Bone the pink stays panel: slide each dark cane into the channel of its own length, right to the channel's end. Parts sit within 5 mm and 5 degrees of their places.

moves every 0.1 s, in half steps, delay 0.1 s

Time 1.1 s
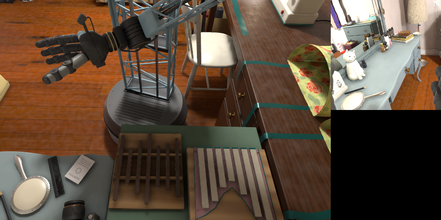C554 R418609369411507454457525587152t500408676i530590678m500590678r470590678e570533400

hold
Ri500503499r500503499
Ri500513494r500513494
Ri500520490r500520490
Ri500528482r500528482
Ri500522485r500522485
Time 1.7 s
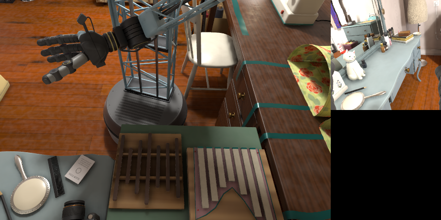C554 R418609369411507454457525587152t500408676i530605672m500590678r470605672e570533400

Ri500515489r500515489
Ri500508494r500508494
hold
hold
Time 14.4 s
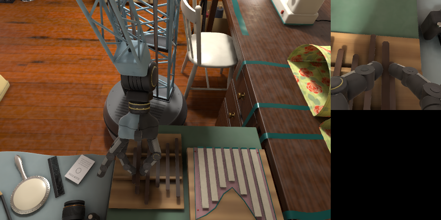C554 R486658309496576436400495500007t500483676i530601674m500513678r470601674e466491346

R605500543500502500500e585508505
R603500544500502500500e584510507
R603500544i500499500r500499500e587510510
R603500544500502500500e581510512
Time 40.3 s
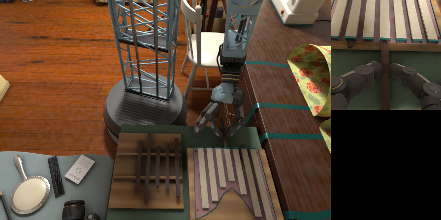C554 R557668345492565424400495507007t500483676i530600674m500513678r470595676e530518361

R499500469
R498500466
R498500467
R499498480
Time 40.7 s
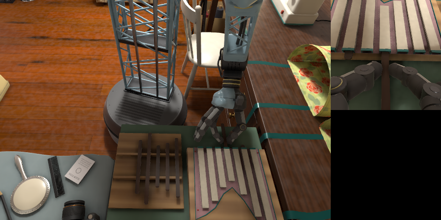C554 R557668338491565424400495507007t500483676i530600674m500513678r470595676e528517359

hold
R500500500
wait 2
Rt500504499m500494498
Rt500499500m500499500
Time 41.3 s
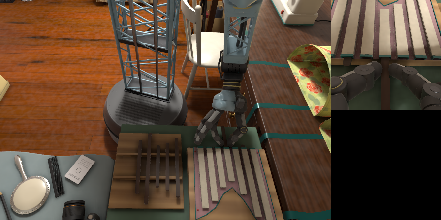C554 R557668336492565424400495507007t500483676i530600674m500513678r470595676e527516359

Rm500501500
hold
Rt500499500m500501500
hold
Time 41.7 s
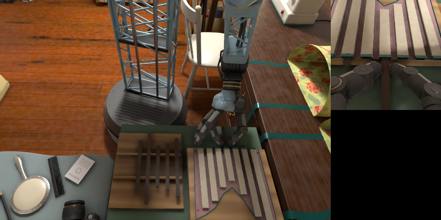C554 R557668337492565424400495507010t500481676i530600674m500515678r470595676e527516359

Rt500495500i500502499m500505500r500502499
Ri500513492m500506500r500515492
Ri500518488r500517491
Rt500499500i500517488m500502500r500517490
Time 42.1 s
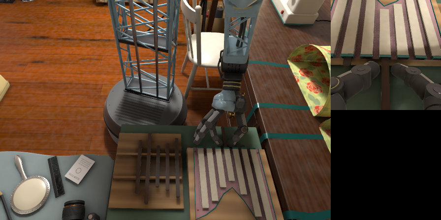C554 R557668337492565424400495507018t500477676i530607671m500519678r470602673e527516359

R500498510r500515489
R500494527501498504500i500508493r500513490
R501492549502496510500i500506495r500510492
R502492569504496516500
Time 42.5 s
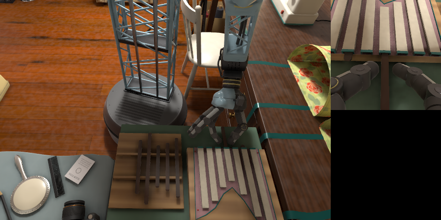C554 R557667340491565425400493506020t500477676i530621660m500521678r470621660e528516359

R499496584504496518500
R496500587502496516500e551510531
R486506571501496512500r500501499
R474510545
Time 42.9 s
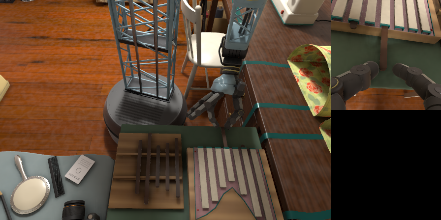C554 R557666354487566426401484503020t500477676i530625657m500520678r470624658e536517364

R470508519
R481504507
hold
hold
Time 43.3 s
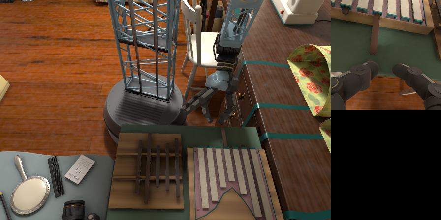C554 R552668360486565426402481502020t500477676i530624657m500520678r470624657e538519365

hold
R499500488500500502500
R501500477
R499498471
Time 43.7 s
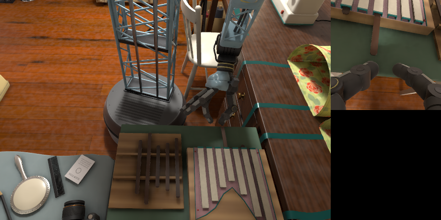C554 R552668359486565426402480502020t500477676i530624657m500520678r470625657e538519365

R499496469
R499496461
R499498451
R497498445
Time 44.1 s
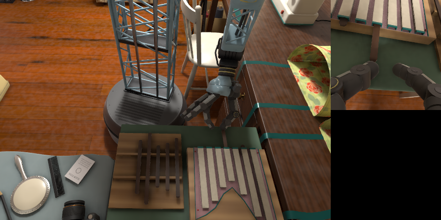C554 R552667352485565426402480502020t500477676i530624657m500520678r470625657e536517364

R499498445
R499496451
R499498459
R500498467
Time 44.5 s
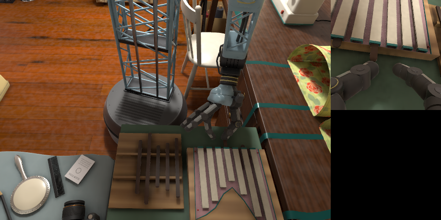C554 R552667341485565426402480502020t500477676i530624657m500520678r470625657e532515361

R501500477
R499498488
hold
hold
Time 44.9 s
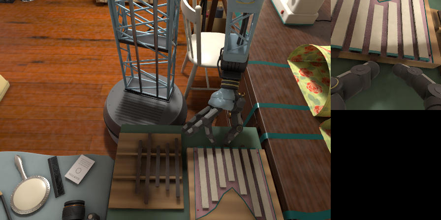C554 R552667338486566426402480501019t500478676i530624657m500520678r470625657e530514360

hold
R498498511
R497494523
R489482523
R478470509500500498500
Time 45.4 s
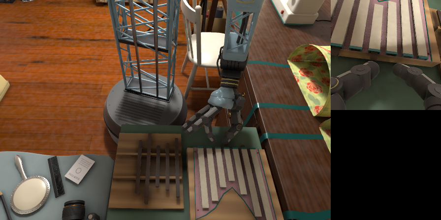C554 R552667339486566426402480501020t500477676i530624657m500520678r470625657e530514361

R455464492
R431466479500500498500
R413476469499500496500
R401486464499500496500e436478472
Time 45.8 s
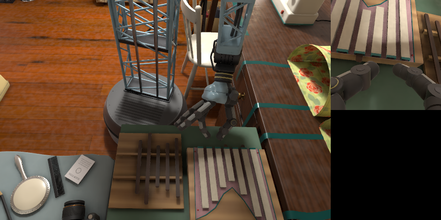C554 R544660339487566426402481501020t500477676i530624657m500520678r470625657e525507358

R396496461499500496500e434486472
R396498459499500496500e434490474
R396498459497500495500
R396500459497498495500
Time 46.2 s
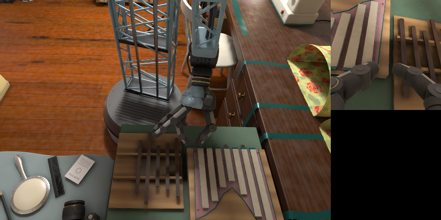C554 R524659332489565425401484501020t500477676i530624657m500520678r470625657e512503352

R396502461499498496500
R396500459499500496500
R396500459499500496500
R398500460499500496500e421496486
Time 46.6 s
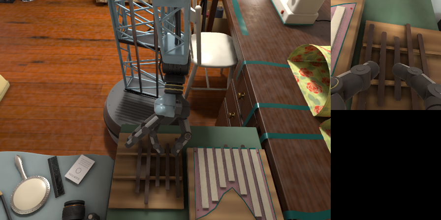C554 R506659325491565424401487501020t500477676i530624657m500520678r470625657e496502348

R405502463499498496500e430498490
R416506468
R433508477498500499500
R451508483
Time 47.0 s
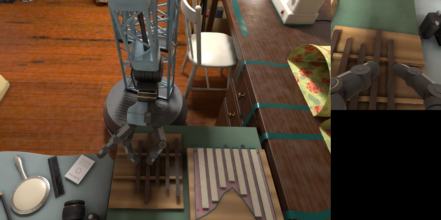C554 R486659317494565424400490500020t500477676i530624657m500520678r470625657e481501345

R473506492
R491502496500500500500
hold
hold
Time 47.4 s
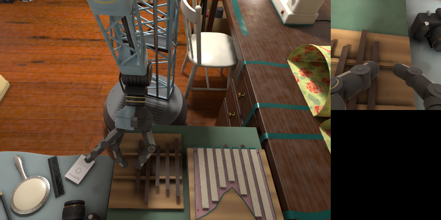C554 R478661314494564423400491500020t500477676i530624657m500520678r470625657e476502344

R502514501500498500500
R504526501
R502532500
R501526498500500498500
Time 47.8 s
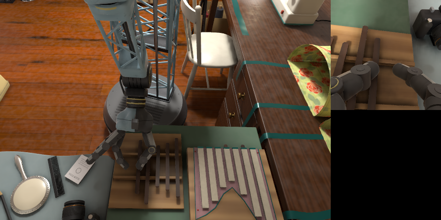C554 R478664314494564423400491499020t500477676i530624657m500520678r470625657e476505344

R498516500
hold
R488502501
R478502501e494500499
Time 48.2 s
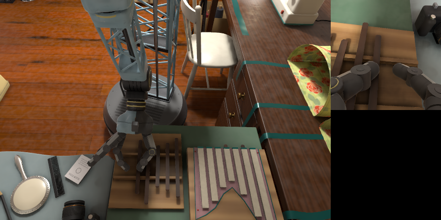C554 R478666314495564423400492499019t500478676i530624657m500520678r470625657e475509344

R467502502
R469502501
R478502501
R490502500
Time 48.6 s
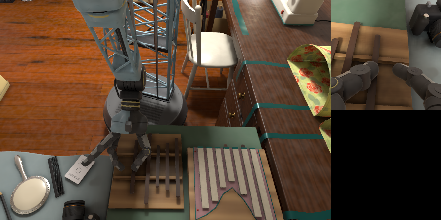C554 R473666314495564423400492499020t500477676i530624657m500520678r470625657e472508344

R503496497
R513494495
R521502493
R523514493
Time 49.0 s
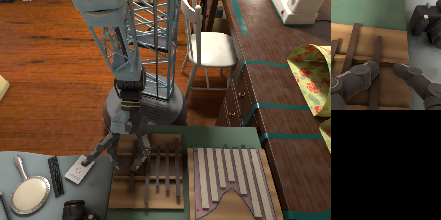C554 R474666313495564423400492499020t500477676i530624657m500520678r470625657e472508344

R518522496
R508522498
R500514502
hold
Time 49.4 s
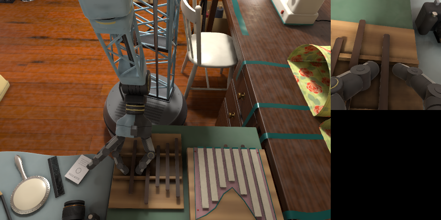C554 R477670313495564423400491500020t500477676i530624657m500520678r470625657e475511344

R498502500
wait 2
Rt500503500m500496500
Rt500505500m500494500
hold
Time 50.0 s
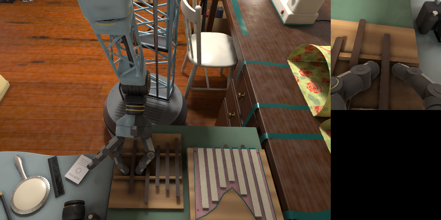C554 R477670313495564423400492499018t500478676i530624657m500519678r470625657e474512344

Rt500505500m500494500
Rt500505500m500494500
Rt500502500m500497500
Rt500507497i500499501m500489495r500497502
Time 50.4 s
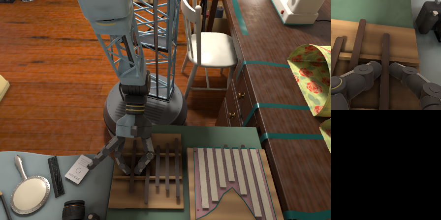C554 R477670313495564423400492499009t500482676i530624657m500514679r470625657e474512344

Rt500514494i500495504m500479489r500494505
Rt500519491i500491507m500471484r500492506
Ri500492507m500473485r500492506
R500492500t500519492i500492506m500472486r500492506
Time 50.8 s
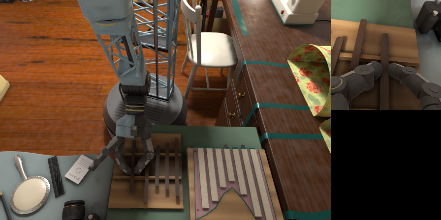C554 R477670313495564423400492499006t500483676i530620661m500512678r470620661e474512344

R500478500i500492506r500492505
R510464506t500516493i500492505m500475488r500492505e513464503
R525456517t500510496i500492505m500483493r500492505e528460506
R551460531t500509497i500492505m500485494r500493504e541468507
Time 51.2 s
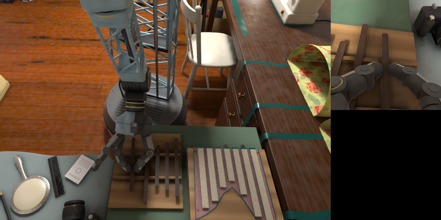C554 R478665314495564423400492499006t500483675i530609669m500512678r470609668e475508344

R576472544i500492505r500494504e555482507
R589486555500502500500t500511496m500482492r500494503
R598494559500504500500t500509496m500485493r500495503
R601498560t500509497m500486494r500494503
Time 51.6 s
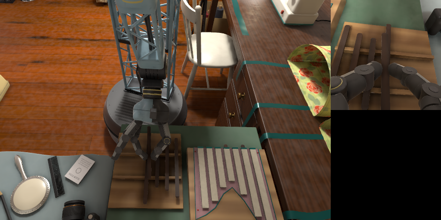C554 R493660323495564424400492500006t500483676i530601674m500513678r470601672e485504345

R601500561500504500500m500485493
R601502562m500486494r500495503e580518518
R601502562500504500500e583518521
R601500561
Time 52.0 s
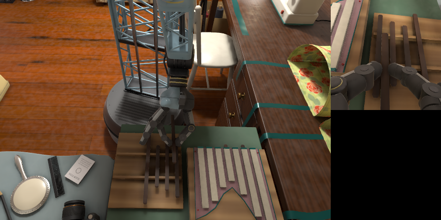C554 R513660335493564424400492502007t500483676i530600675m500512678r470596675e499507348

R599500561500504500500
R594500558
R586500552
R569500541
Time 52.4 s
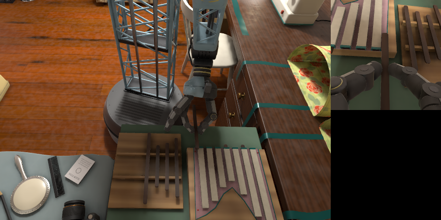C554 R533660346491564424400491505007t500483676i530600675m500512678r470594676e514511353

R551500531
R531500519
R517500510
hold
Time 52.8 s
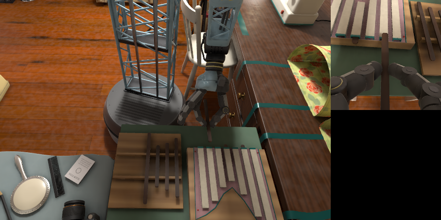C554 R542660352491564424400491505007t500483676i530600675m500512678r470594676e522513356

hold
hold
hold
R498514500502500500500
R498526500
